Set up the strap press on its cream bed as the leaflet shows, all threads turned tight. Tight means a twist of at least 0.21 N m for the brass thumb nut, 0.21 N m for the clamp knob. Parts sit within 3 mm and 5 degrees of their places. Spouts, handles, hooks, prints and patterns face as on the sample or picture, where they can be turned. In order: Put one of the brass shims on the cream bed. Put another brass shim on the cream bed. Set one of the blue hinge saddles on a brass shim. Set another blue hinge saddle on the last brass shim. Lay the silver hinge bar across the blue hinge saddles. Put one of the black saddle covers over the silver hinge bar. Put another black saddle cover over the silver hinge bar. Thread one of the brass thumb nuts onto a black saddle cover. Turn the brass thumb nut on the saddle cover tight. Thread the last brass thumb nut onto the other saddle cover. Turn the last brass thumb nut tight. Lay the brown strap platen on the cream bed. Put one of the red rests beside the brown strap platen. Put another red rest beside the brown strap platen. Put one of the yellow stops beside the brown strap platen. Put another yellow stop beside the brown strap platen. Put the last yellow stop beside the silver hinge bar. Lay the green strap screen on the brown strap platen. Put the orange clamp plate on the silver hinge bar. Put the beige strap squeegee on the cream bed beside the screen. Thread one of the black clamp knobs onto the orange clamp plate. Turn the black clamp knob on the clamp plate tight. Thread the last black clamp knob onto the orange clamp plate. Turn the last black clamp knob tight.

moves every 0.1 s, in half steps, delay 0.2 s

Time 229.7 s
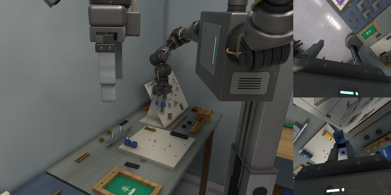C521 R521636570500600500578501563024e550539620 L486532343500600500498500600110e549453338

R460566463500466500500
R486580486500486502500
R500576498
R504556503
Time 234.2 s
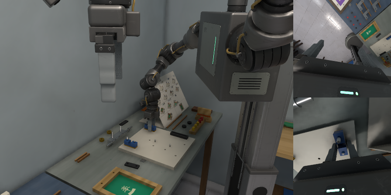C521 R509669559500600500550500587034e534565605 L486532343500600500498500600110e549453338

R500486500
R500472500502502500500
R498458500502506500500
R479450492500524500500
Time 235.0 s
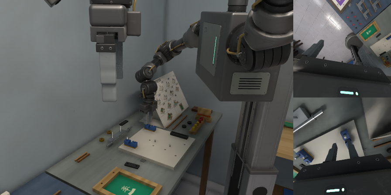C521 R502656556499600500572501569033e531561606 L486531343500600500498500600110e549453338

R412500467500590500500
R414504468500588500500e440514444
R414506470500586500500e436502443
R417508472500576500500e445504442
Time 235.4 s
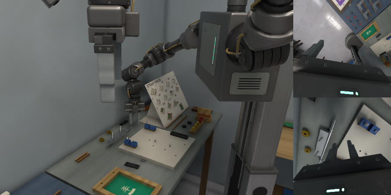C521 R482655549500600500599500510039e518563596 L486532343500600500498500600110e549453338

R425510473500560500500e456510446
R443508478502542500500
R462506486502526502500
R481504495500514502500
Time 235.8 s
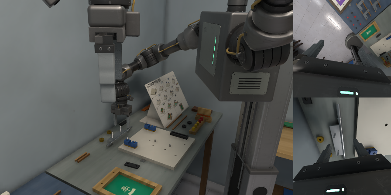C521 R465657543501600499591499459069e506565583 L486532343500600500498500600110e549453338

R494502499
hold
hold
hold
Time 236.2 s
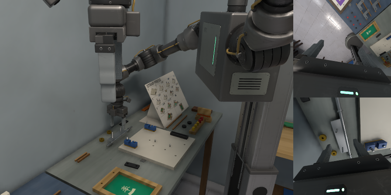C521 R461657542500600500587500451069e503566579 L486532343500600500498500600110e549453338

R498506500
R498514500500498500500
R500528498500496500500
R500538500
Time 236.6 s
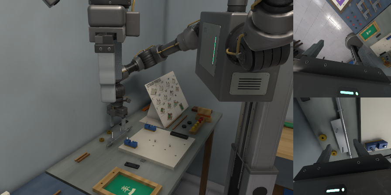C521 R461658541500600500587500451069e503566578 L486532343500600500498500600110e549453338

R500546500500498500500
R500546498
R500542498
R498532500
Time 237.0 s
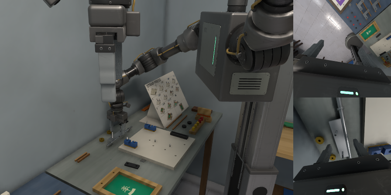C521 R461667541500600500588499453069e503569575 L486532343500600500498500600110e549453338

R500522500
R502514500
hold
hold
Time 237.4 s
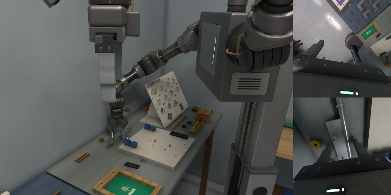C521 R461674541500600500588500453069e503573572 L486532343500600500498500600110e549453338

R498498500500500500460
R498500500500500500460
R500500500500500500460
R502500500500500500460
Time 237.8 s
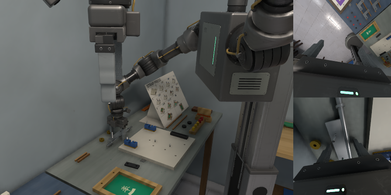C521 R461674541500600500588500453066e504573572 L486532343500600500498500600110e549453338

R500498500500500500460
R500498500500500500490
R500498500500500500490
R500498500500500500490
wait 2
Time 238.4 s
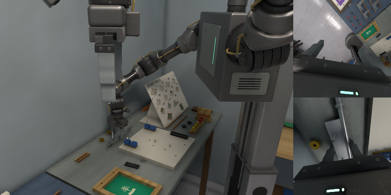C521 R461674541500600500588500453046e503573571 L486532343500600500498500600110e549453338

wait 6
R500480500
R500460500500496500500
R500438500500484500500
R506422501500466500500
R512426498500440500500
R521444495500420500500
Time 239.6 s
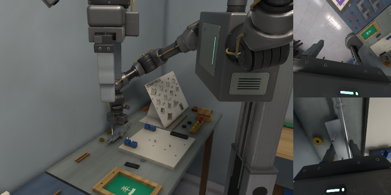C521 R461667541500600500591500458046e503570575 L486532343500600500498500600110e549453338

R529458495500410500500e498464524
R534470493500410500500e500470522
R537480494500412500500e503478519
R540486492500412500500e505484517
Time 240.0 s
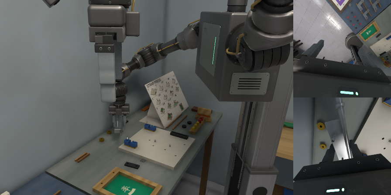C521 R465654540500600500599500512046e503562581 L486532343500600500498500600110e549453338

R539490494500412500500e506488515
R540496492500410500500e504490511
R540498492500410500500e504490511
R538500492500412500500e505494509
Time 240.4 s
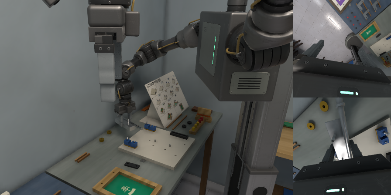C521 R473652539500600500569500572046e504558585 L486532343500600500498500600110e549453338

R537502494500412498500e505496509
R540504492500412500500e503496507
R542506493500410500500e505498507
R542508493500410500500e505500505
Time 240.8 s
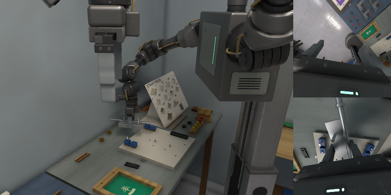C521 R482653538500600500508500600046e505557587 L486532343500600500498500600110e549453338

R542510493498414500500e506502503
R544512493500416500500e504502503
R542512493500428500500
R536514494500442500500
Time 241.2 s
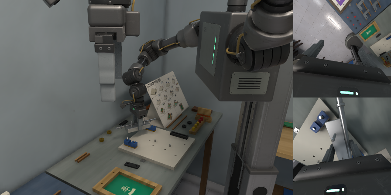C521 R491655536500600500443500582046e506557588 L486532343500600500498500600110e549453338

R523520498500466498500
R509522497
R502514500500498500500
hold
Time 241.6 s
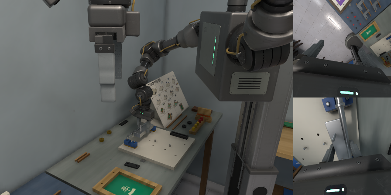C521 R498659535500600500414500551046e507559588 L486532343500600500498500600110e549453338

hold
hold
R500498500
R500502500500498500500
R500506498
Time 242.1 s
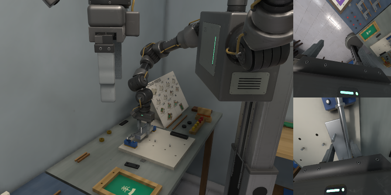C521 R498662535500600500414500550046e507561588 L486532343500600500498500600110e549453338

R502506500
R502506500
R500506500
R500506498
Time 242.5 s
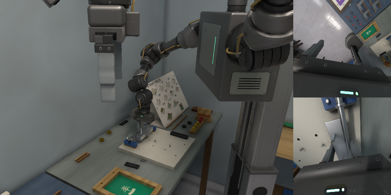C521 R498663535500600500413500550046e507561587 L486532343500600500498500600110e549453338

R500504498
R500502500
R500502500
R502504500
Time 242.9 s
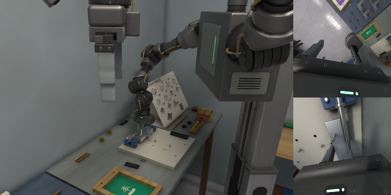C521 R498666535500600500413500550046e508563587 L486532343500600500498500600110e549453338

R502504500
R500502500
R500502498
R500504498
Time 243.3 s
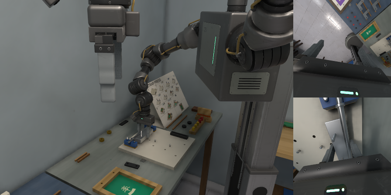C521 R498667535500600500413500549046e508563586 L486532343500600500498500600110e549453338

R500506500
R500504500
R502502500
hold
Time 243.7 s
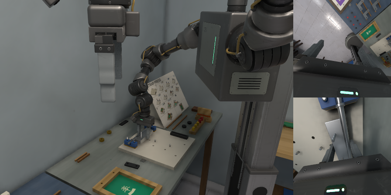C521 R498669535500600500413500550046e508565586 L486532343500600500498500600110e549453338

hold
hold
R500500500500500500510
R500500500500500500508
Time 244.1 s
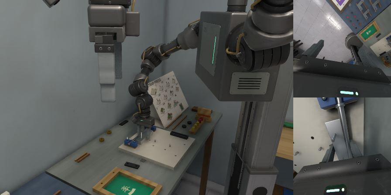C521 R498670535500600500413500549046e508565586 L486532343500600500498500600110e549453338

hold
hold
R500496500
R500486500
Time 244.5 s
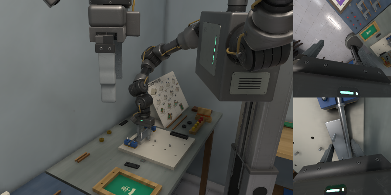C521 R498669535500600500413500549054e508565586 L486532343500600500498500600110e549453338

R500472500
R500456500
R496448477500498500500
R486450439500496500500
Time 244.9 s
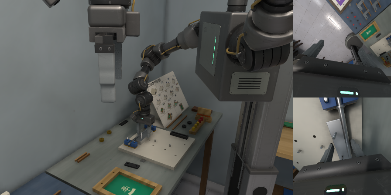C521 R498665535500600500413500550054e508563587 L486532343500600500498500600110e549453338

R479464407500494500500
R474482388500492500500
R471496382502492498538e438512384
R471506380502490498500e447514378
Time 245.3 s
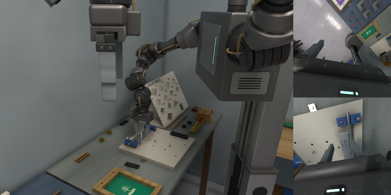C521 R495656521500600499411500546054e500561579 L486532343500600500498500600110e549453338

R475514384500490500500e462516384
R476520389500492502500
R476524401500494502500
R481528420500494500500
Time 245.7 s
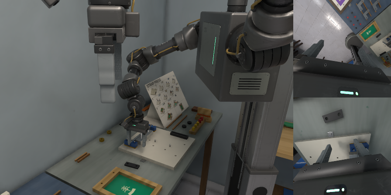C521 R489658495500600500408500540078e489564553 L486532342500600500498500600110e549453338

R487528443
R493526470
R496518487498498502500
hold
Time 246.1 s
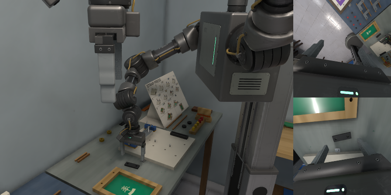C521 R485664479500600501407500537092e488568534 L486532342500600500498500600110e549453338

hold
R502500500
hold
hold
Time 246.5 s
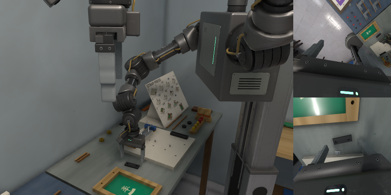C521 R485666478500600500407500536092e489569532 L486532343500600500498500600110e549453338

hold
hold
R500502500
hold
R500500500
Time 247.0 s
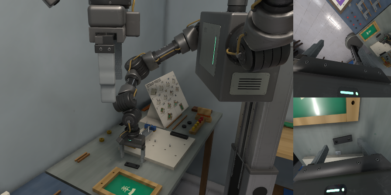C521 R485666478500600500407500536092e489569533 L486532343500600500498500600110e549453338

hold
hold
R500504502
R500512502
R500522502
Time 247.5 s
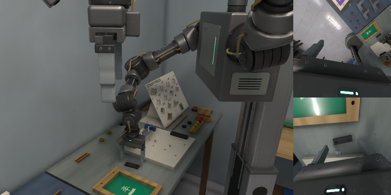C521 R485666478500600500407500536092e489569532 L486532343500600500498500600110e549453338

R498528500
R498530500
R500526500
R502518500
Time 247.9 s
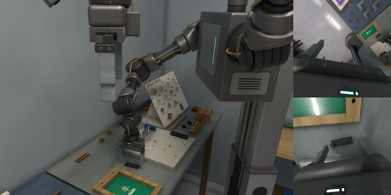C521 R485671478500600500407500536092e490571532 L486532343500600500498500600110e549453338

R500510500500502500500
R500506500
hold
hold
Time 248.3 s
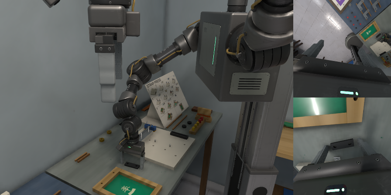C521 R485675478500600500407500537092e491574530 L486532343500600500498500600110e549453338

R500498500500500500460
R500498500500500500460
R500500500500500500460
R500500502500500500460
R500500502500500500460
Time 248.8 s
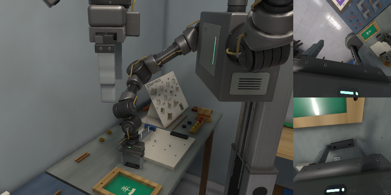C521 R485675478500600500407500537079e491574530 L486532343500600500498500600110e549453338

R500500500500500500490
R500500500500500500490
R500500500500500500490
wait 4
R500486502
R501468506
R498450524500504500500
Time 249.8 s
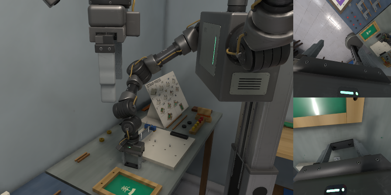C521 R485675478500600500407500537069e491574530 L486532343500600500498500600110e549453338

R496436546500508500500
R494434574500510500500
R493440592500510498500
R491454602500510498500
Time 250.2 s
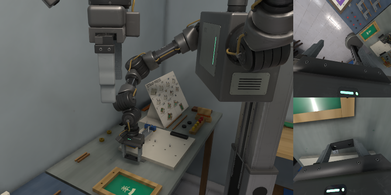C521 R484665483499600500408499540069e489568538 L486532342500600500498500600110e549453338

R492468598500510498500
R494484584500510500500
R493498568
R495510542500504500500
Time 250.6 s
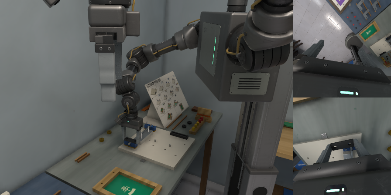C521 R482654504500600500412500547069e490560559 L486532343500600500498500600110e549453338

R498516522
R501512508
R500504502502500500500
R500500500
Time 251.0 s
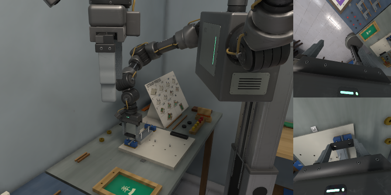C521 R481655514500600499413500550069e493559568 L486532343500600500498500600110e549453338

hold
hold
R500504500
R500508500
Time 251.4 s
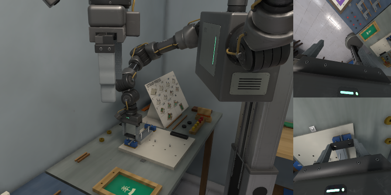C521 R481656514500600500413500550069e493560568 L486532343500600500498500600110e549453338

R500510500
R500508500
R500506500
R500506500
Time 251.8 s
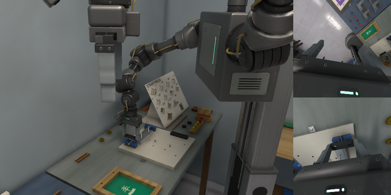C521 R481658515500600500413500550069e493561567 L486532343500600500498500600110e549453338

R500508500
R500510500
R502510500
R502510500
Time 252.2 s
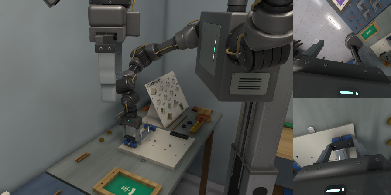C521 R481659514500600500413500550069e494561567 L486532343500600500498500600110e549453338

R500510500
R500508500
R500506498
R500506500
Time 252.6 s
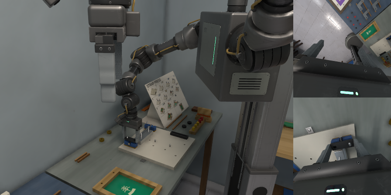C521 R481662515500600500413500550069e494563567 L486532343500600500498500600110e549453338

R500506500
R500504500
R500502500
hold
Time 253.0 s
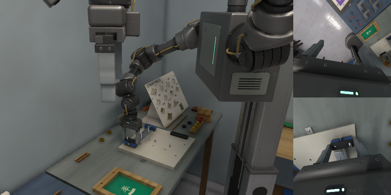C521 R481663514500600500413500550069e494564566 L486532343500600500498500600110e549453338

hold
R500500500500500500510
R500500500500500500509
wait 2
R500494500
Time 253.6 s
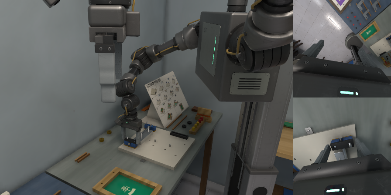C521 R481663514500600500413500550079e494564566 L486532343500600500498500600110e549453338

R500482500
R500468500
R502456500
R502456502
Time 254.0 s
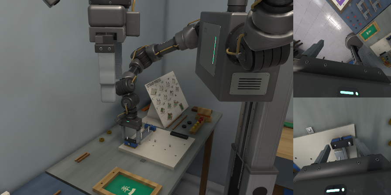C521 R481660514500600500413500550078e494563567 L486532343500600500498500600110e549453338

R500468500
R500482500
R498492500
hold
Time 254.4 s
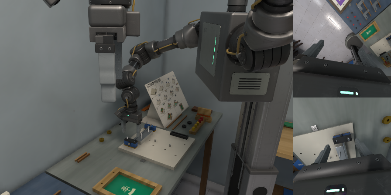C521 R481652514500600500413500550078e493558568 L486532343500600500498500600110e549453338

hold
hold
R502488502500510500500
R501476504500524500500
R500462510500544500500e494466513
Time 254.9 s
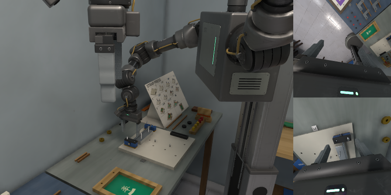C521 R481652514500600500413500550078e492557568 L486532343500600500498500600110e549453338

R503454519500562500500e491450519
R504452527500574500500e492440525
R505456533500582500500e501452531
R504458539500586500500e507452534
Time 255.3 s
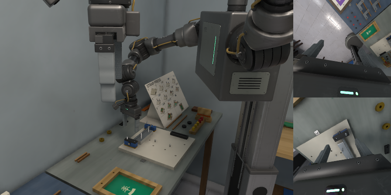C521 R481644517499600500433500574078e491551571 L486532343500600500498500600110e549453338

R505462541500586498500e512460536
R505466545500584498500e519470542
R505472543500578500500e521472542
R503474543500566500500e519468534
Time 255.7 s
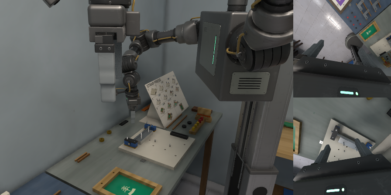C521 R482635525500600500491500600078e493540579 L486532343500600500498500600110e549453338

R504480537500552500500e519474532
R505486529500538500500e516484523
R503490521500524500500
R500494512
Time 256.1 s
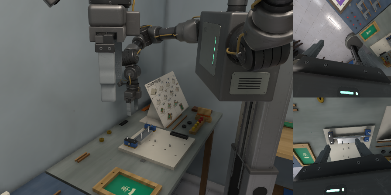C521 R483629534500600500540500592078e497535587 L486532343500600500498500600110e549453338

hold
hold
hold
R498504514500508500507
